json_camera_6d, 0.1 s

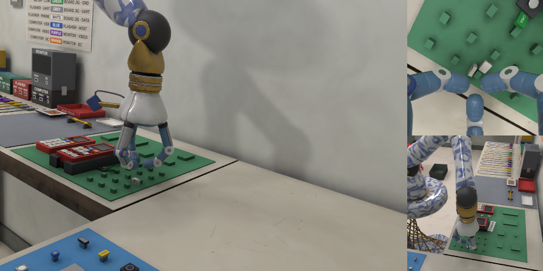R -126 61 647, -13 96 24, 46 -16 88, 14, tips 0 -15 133, 13 8 133, -13 7 132. Base. Camera 1122, 13 -96 -24
{"arm": {"position": [-0.126, 0.061, 0.647], "rotation": [-0.881, -0.220, 0.419, 0.456, -0.160, 0.875], "gripper": 0.014, "thumb": [0.000, -0.015, 0.133], "index": [0.013, 0.008, 0.133], "middle": [-0.013, 0.007, 0.132]}, "base": [0.000, 0.000, 0.000]}

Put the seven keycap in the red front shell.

{"arm": {"position": [-0.127, 0.064, 0.648], "rotation": [-0.881, -0.215, 0.421, 0.456, -0.155, 0.876], "gripper": 0.014, "thumb": [0.000, -0.015, 0.133], "index": [0.013, 0.008, 0.132], "middle": [-0.013, 0.007, 0.132]}, "base": [0.000, 0.000, 0.000]}
